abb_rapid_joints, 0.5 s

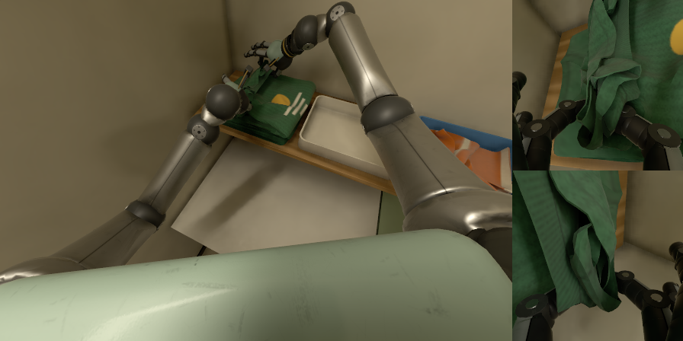R joints 70 19 -35 56 -69 -30 44, 820 -115 1262, 57 43 -71, 38 62 68, 1, tips 0 -11 143, 23 78 145, 0 7 143, -23 78 145. L joints 35 9 -41 112 -3 -84 93, 655 -10 1259, 81 -16 -56, -47 -75 -46, 4, tips 0 12 143, 23 -78 145, 0 -9 143, -23 -78 145. Torso joints 942. Base. Head -6 59. Camera 125 -8 1653, 51 -6 -86, -11 -99 0
T_ROB_R: MoveAbsJ [70.1,19.5,-34.7,56.4,-68.6,-29.6,44.0], vmax, fine, tool0;
T_ROB_R: g_MoveTo 0.7;
T_ROB_R: Set_thumb [0.0,-11.2,143.1];
T_ROB_R: Set_index [23.0,77.8,145.0];
T_ROB_R: Set_middle [0.0,7.2,143.1];
T_ROB_R: Set_ring [-23.0,77.7,144.9];
T_ROB_L: MoveAbsJ [35.0,9.1,-40.8,112.1,-2.7,-84.5,93.2], vmax, fine, tool0;
T_ROB_L: g_MoveTo 3.8;
T_ROB_L: Set_thumb [0.0,12.2,143.2];
T_ROB_L: Set_index [23.0,-77.5,144.9];
T_ROB_L: Set_middle [0.0,-9.3,143.4];
T_ROB_L: Set_ring [-23.0,-77.9,145.1];
Set_torso [942.1];
Set_base [0.0,0.0,0.0];
Set_head [-6.3,58.8];

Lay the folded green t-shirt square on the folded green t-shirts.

T_ROB_R: MoveAbsJ [71.1,18.4,-35.6,54.0,-68.3,-29.9,43.2], vmax, fine, tool0;
T_ROB_R: g_MoveTo 0.0;
T_ROB_R: Set_thumb [0.0,16.7,125.5];
T_ROB_R: Set_index [23.0,77.8,144.9];
T_ROB_R: Set_middle [0.0,-30.6,115.2];
T_ROB_L: MoveAbsJ [34.9,9.1,-40.6,111.5,-2.6,-84.4,93.1], vmax, fine, tool0;
T_ROB_L: g_MoveTo 0.0;
T_ROB_L: Set_thumb [0.0,-16.4,125.9];
T_ROB_L: Set_index [23.0,-77.6,144.9];
T_ROB_L: Set_middle [0.0,28.9,115.6];
T_ROB_L: Set_ring [-23.0,-78.0,145.2];
Set_base [0.1,0.0,0.0];
